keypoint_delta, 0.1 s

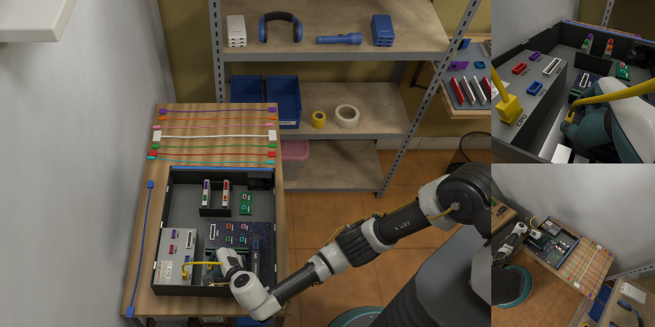R -105 1174 480, -50 86 9, 0 -10 99, 4, tips 19 34 123, 16 62 125, 7 45 63, -11 43 56, -22 42 51. Base. Camera 1215, 0 81 59, 100 0 0

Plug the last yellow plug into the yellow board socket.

R504523502504502502504503493t501537481i507461477m500500500r500500499l501499500 B500500500
